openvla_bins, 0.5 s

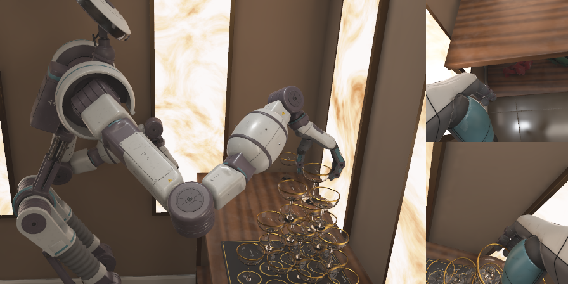R 326 90 1517, -3 92 38, 98 11 -18, 75, tips 21 8 153, 30 104 155, 6 103 154. L -230 186 2135, -34 94 -4, -79 -31 -53, 119, tips 21 14 152, 30 -130 154, 6 -130 154. Base. Camera 1732, 4 -93 -38

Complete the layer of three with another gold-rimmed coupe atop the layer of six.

124 150 128 128 128 128 129 128 128 128 128 128 128 128 128 128 128 128 128 128 128 128 255 128 128 128 128 128 128 128 128 128 128 128 128
